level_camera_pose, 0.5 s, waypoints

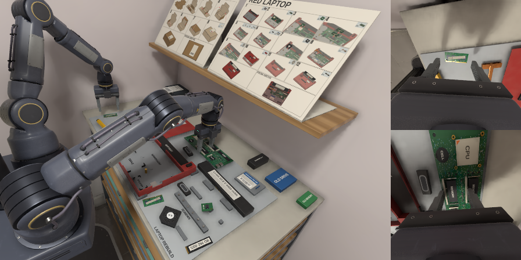R 102 589 756, 0 100 0, 81 0 59, 56. L -398 569 995, 0 100 0, 92 0 40, 77. Base. Camera 620, 5 55 83, 100 -10 0
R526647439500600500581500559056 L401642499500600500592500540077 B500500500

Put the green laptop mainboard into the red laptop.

R522640436501600500581500558050
